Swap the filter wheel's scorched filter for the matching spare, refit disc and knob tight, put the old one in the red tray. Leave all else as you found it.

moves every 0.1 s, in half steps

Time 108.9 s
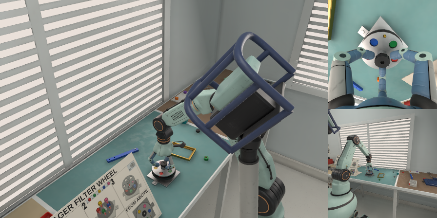C532 R506740504500600500471500404038t500473632i523514633m477513633e561626462

R500500500500380502500t500505500i495497500m504497500
R500500500498380502500
R500500500500390500500t500505500m504497500
R500500500500430500500t500503500i495497500m505498500
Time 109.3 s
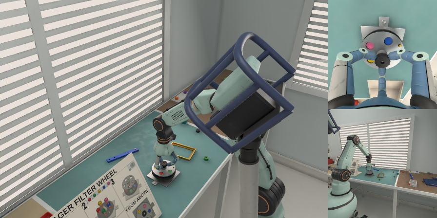C532 R506740504500600500547500412031t500477633i520512633m479511633e561626462

R500500500500484500500t500500499i497497498m504499498
R500500502500546500500t500502498i493495495m507497496
R500500502500594500500t500505496i491494492m510495493
R500500502500618500500i491495494m509495494
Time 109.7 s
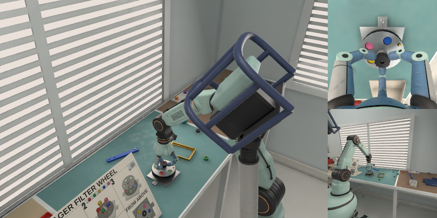C532 R506740504500600500543500409029t500477632i519511633m481511633e561626462

R500500502500620498500
R500498500500622498500t500504498i491496495m508495495
R500498500502622498500
R500498500502620500500
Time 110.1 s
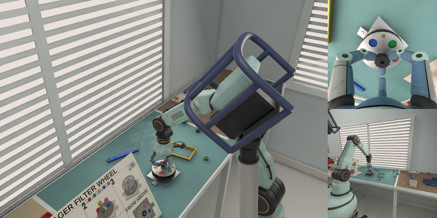C532 R506741504500600500446500416028t500478631i519510632m481511632e560626462

R500498500500620500500
R502500500500622500500
R502500500500622498500
R500498500500620500500
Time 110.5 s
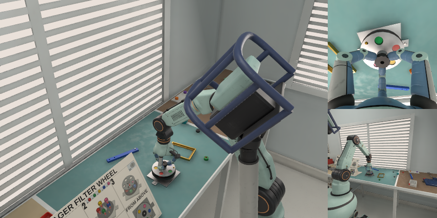C532 R506741505500600500401500489028t500478631i519510632m481511632e561626462

R500498500500620500500
R500498500500622500500
R500500498500622498500i491497495m507494495
R500500498500620500500
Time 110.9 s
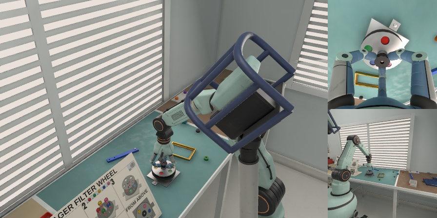C532 R506741505500600500422500563028t500478632i519510632m481510632e560626462

R500498500500622500500
R500498500500620498500
R500500498500622498500
R500498498502620500500
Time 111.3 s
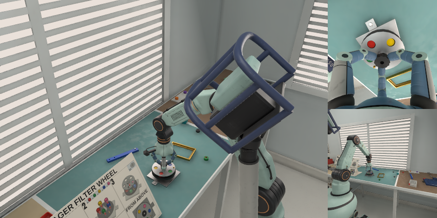C532 R506741505500600500512500599028t500478631i518511632m480509632e560626462

R498498500502620500500
R498498500500620498500
R498498500500622498500
R498500500502620500500
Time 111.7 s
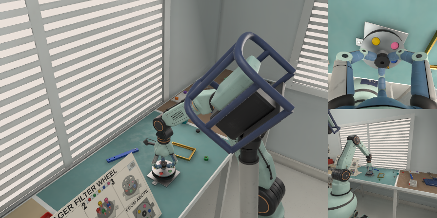C532 R506741505500600500579500562028t500478631i518511632m480510632e560626462

R498498500502620500500
R498498500500622498500
R498500500500614498500
R498498500502572500500
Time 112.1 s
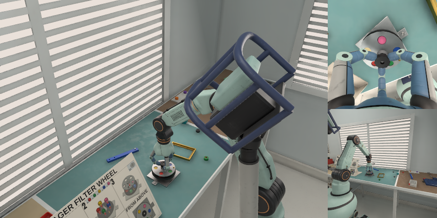C532 R506741504500600500595500469028t500478631i518511632m480510632e560626462

hold
R500498502500504500500
hold
Rt500503499i494497497m507496497
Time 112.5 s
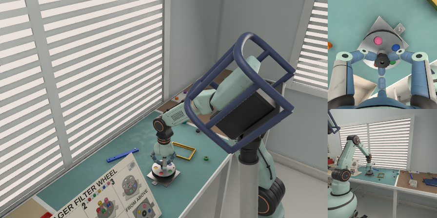C532 R506741504500600500590500457028t500478631i518511632m480510632e561626462

Rt500501500i498499499m503499499
R498498500500498500500t500499500i501500500m499500500
Rt500497500i503502500m497501500
R500500500500490500500t500496499m497501499
R500500500500448500500i502501499
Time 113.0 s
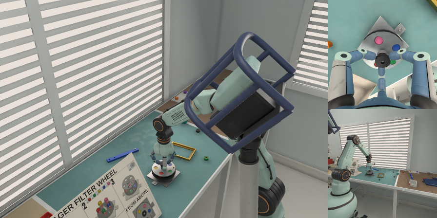C532 R506741504500600500592500460034t500475632i521513633m478511633e561626462

R500500500500404500500t500499500i502501500
R500500500500384500500m499501500
R500500500500380500500t500500501
R500500500498382500500i501500500m500502501
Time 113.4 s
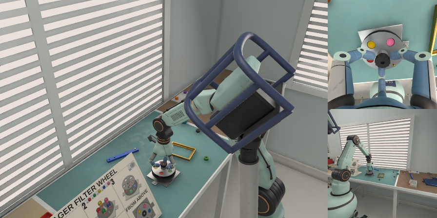C532 R506741505500600501596500527036t500474631i522514632m476512632e561626462

R500500500498382500500t500499501
R500502500500380502500
R500502500500378502500
R502500500500380500500
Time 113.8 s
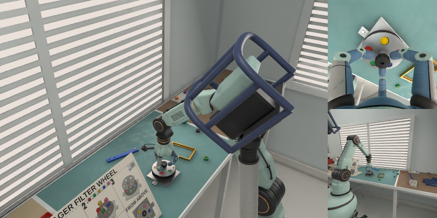C532 R506741504500600500539500592038t500473632i523513633m476513633e561626462

R500500500498380500500
R500500500498380500500
R500500502500380502500
R500500500500382502500
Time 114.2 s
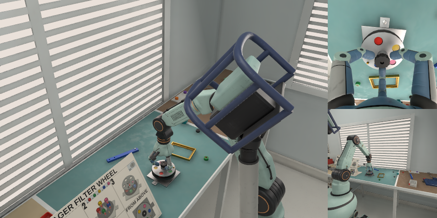C532 R506741505500600500443500582038t500473633i523513633m476514633e561626462

R500500500500382500500
R500500500500382500500
R500500500498378500500
R500500500498378500500
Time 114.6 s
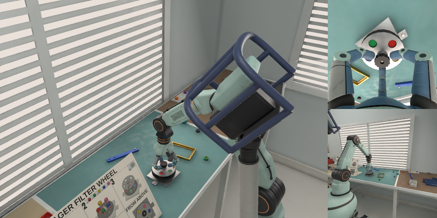C532 R506741504500600500400500508038t500473633i523513633m476514633e561626462

R500500500500378500500
R500500500500380502500
R500500500500380502500
R500500500500380500500
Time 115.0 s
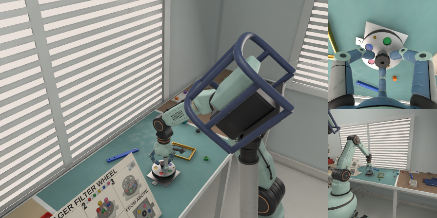C532 R506741505500600500433500426038t500473633i523513633m476514633e561626462

R500500500500380500500
R500500500500380500500
R500500500500380502500t500505500i496497500m505497500
R500500500500380502500
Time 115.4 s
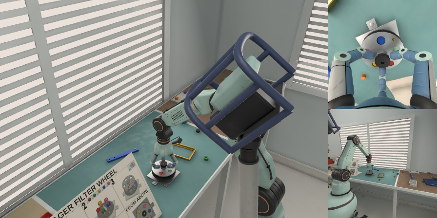C532 R506741505500600500515500401036t500474633i522513633m477513633e560626462

R500500500500388500500t500505500i496498500m505497500
R500500500500430500500t500503500i499500500m501500500
R500500500500482500500t500499500i498498499m502499499
R500500500500546500500t500501498i495495497m506497497
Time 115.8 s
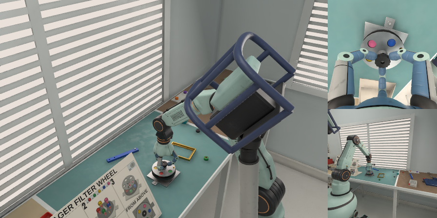C532 R506741505500600500562500422030t500478633i520513633m480511633e561626462

R500500500500596500500t500504496i492493494m509495494
R500500502500616500500i492495495
R500500502500618498500t500505497i491496495m508494494
R500498502500620498500
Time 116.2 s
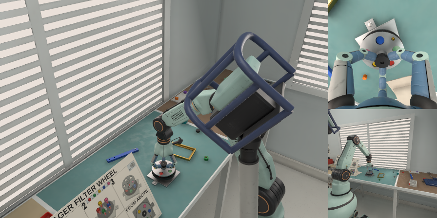C532 R506741504500600500500500400028t500478631i519510632m482512632e560626462

R500498502500622500500
R500498502500620500500
R500498500500620498500m507493496
R500498500500622498500
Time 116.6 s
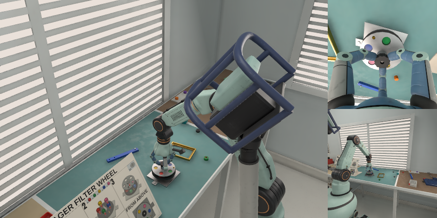C532 R506741504500600500422500438028t500478631i519510632m482511632e560626462

R502498500500622500500
R502498500502620500500
R502498500500622498500
R502498500500620500500
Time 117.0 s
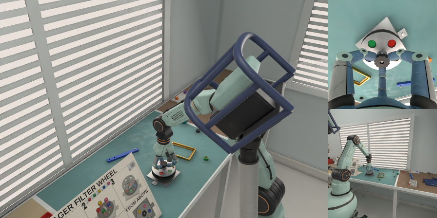C532 R506741505500600500406500533028t500478632i519510632m481511633e560626462

R500500500500620500500
R500498498500620500500
R500498498500620498500
R500500498500622498500
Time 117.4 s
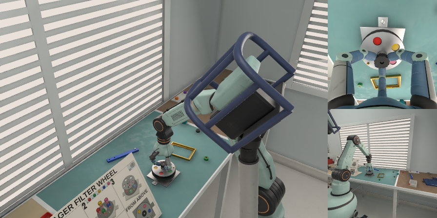C532 R506741505500600500457500590028t500478632i518510632m481510633e560626462

R500500498500620500500
R500498498502620500500
R500498498502620500500i493496496m508493494
R498500498500620500500
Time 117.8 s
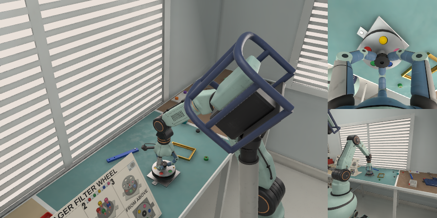C532 R506741505500600500544500590027t500478632i518511632m481510633e561626462

R498498498500620500500
R498498500500620498500
R498500500500620498500
R498498500502620500500
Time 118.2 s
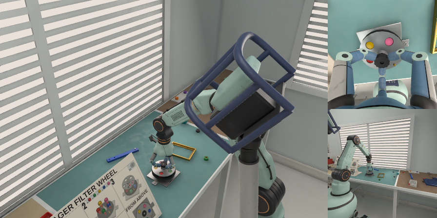C532 R506741505500600500599500511027t500478632i518511632m481510633e560626462

R498498500502612500500
R498498500500570500500
hold
R498498502500504500500
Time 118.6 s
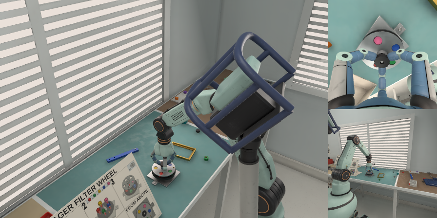C532 R506741504500600500591500458027t500478632i518511632m481510632e561626462

hold
Rt500504498i495496497m506494496
Rt500501499i498499499m502498499
Rt500499500i501500500m499500500
R498500502500498500500t500497500i503502500m497501500
R498500500500488500500t500496500i503502500m497502500
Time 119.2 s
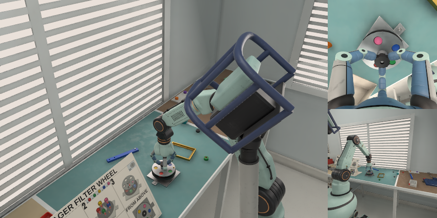C532 R506741504500600500591500458030t500477632i519511632m480511633e560626462

R498500500500448500500
R500500500500406500500t500499500
R500500500500384500500
R500500500500380500500i501500500m499501499
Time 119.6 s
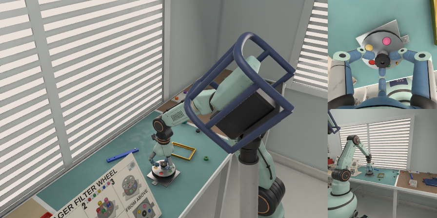C532 R506741505500600500600500504036t500473632i522513632m477513633e560626462

R500500500500380500500
R500500500498382502500t500499501
R500500500498382502500
R502500500500380500500
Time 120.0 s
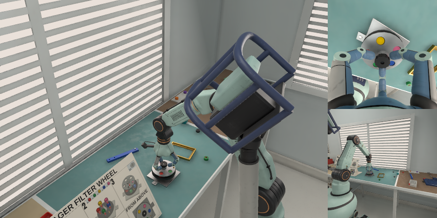C532 R506741505500600500550500586038t500473632i523513632m477514632e560626462

R500500500500380500500
R500500500498382500500
R500500500498380502500
R500500500500382502500
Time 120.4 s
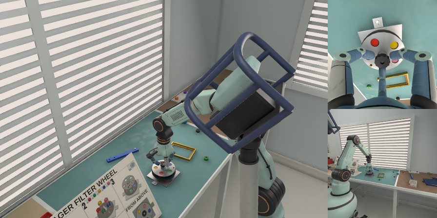C532 R506741504500600500465500594038t500473633i523513632m477514632e560626462

R500500500500380502500
R500500500500380500500
R500500500500380500500
R500500500500382500500t500506500i496498500m504498500
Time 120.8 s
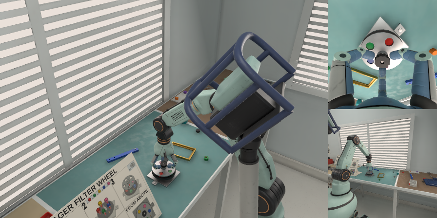C532 R506741504500600500405500531038t500473633i523513632m477514632e561626462

R500500500500380500500
R500500500500388500500i496498500
R500500500500430500500t500498500i496498500m504498500
Rt500501498i496497498m504498498
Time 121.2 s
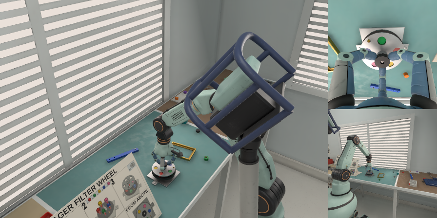C532 R506741504500600500409500458030t500477633i519512633m480512632e560626462

Rt500509494i488491491m512493492
Rt500514492i482489486m517490487
Ri483489487
Rt500513492i482488486m517490487
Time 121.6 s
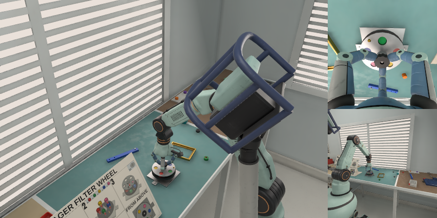C532 R506741504500600500410500457026t500479631i517512631m482511631e560626462

R500498502500508500500t500515491i480486483m520488484
R500498502500546500500
R500498500500588500500
R502498500500608500500i479487483
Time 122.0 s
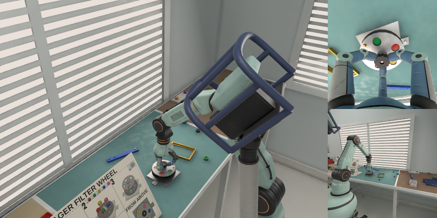C532 R506741505500600500400500499025t500479631i517511631m483511631e560626462

R502498500500612500500
R500498500500614500500
R500498500500612500500
R500498500502614500500
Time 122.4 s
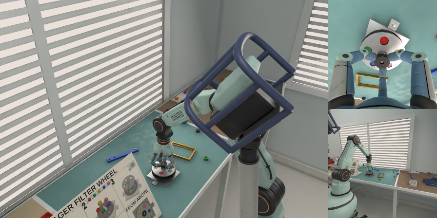C532 R506741505500600500432500574025t500479631i517511631m483511631e560626462

R500498498502608500500
R500498498500588500500
R500498498500564500500
R500498498500554500500
